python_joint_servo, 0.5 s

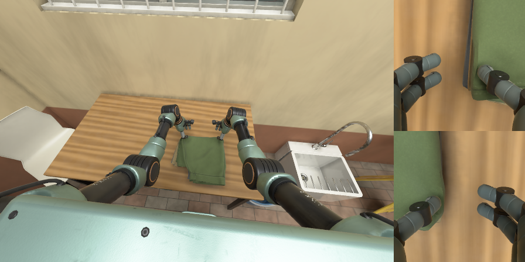R joints 36 -11 44 5 -70 2, 624 -76 78, 16 24 -96, 99 1 17, 41, tips 0 -30 145, 12 28 146, -12 28 147. L joints 31 -6 54 11 -75 0, 612 119 79, 16 -27 -95, -99 -1 -17, 41, tips 0 30 146, 12 -28 147, -12 -28 147. Torso joints 870. Base. Camera 126 8 820, 56 6 -83, 10 -99 0
right.servo_j([0.630, -0.185, 0.776, 0.086, -1.227, 0.039])
right.gripper.move(0.041)
right.move_thumb(0.000, -0.030, 0.145)
right.move_index(0.012, 0.028, 0.146)
right.move_middle(-0.012, 0.028, 0.147)
left.servo_j([0.538, -0.104, 0.942, 0.188, -1.302, 0.002])
left.gripper.move(0.041)
left.move_thumb(0.000, 0.030, 0.146)
left.move_index(0.012, -0.028, 0.147)
left.move_middle(-0.012, -0.028, 0.147)
torso.move(0.870)
base.move(0.000, 0.000, 0.000)

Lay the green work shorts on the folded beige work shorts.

right.servo_j([0.617, -0.187, 0.813, 0.084, -1.228, 0.034])
right.gripper.move(0.039)
right.move_thumb(0.000, -0.029, 0.145)
right.move_index(0.012, 0.029, 0.147)
left.servo_j([0.529, -0.104, 0.968, 0.188, -1.298, -0.001])
left.move_thumb(0.000, 0.029, 0.146)
left.move_index(0.012, -0.029, 0.147)
